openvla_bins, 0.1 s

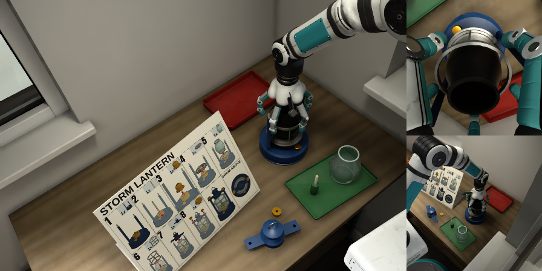R 247 -62 1173, 12 61 78, -60 -58 55, 120, tips 0 -68 147, 64 -21 147, 39 55 147, -40 55 147, -64 -21 147. Base. Camera 1065, -12 -61 -78

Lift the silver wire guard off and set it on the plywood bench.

128 128 128 128 128 128 189 128 131 128 128 128 128 128 127 128 129 127 128 128 128 128 128 128 128
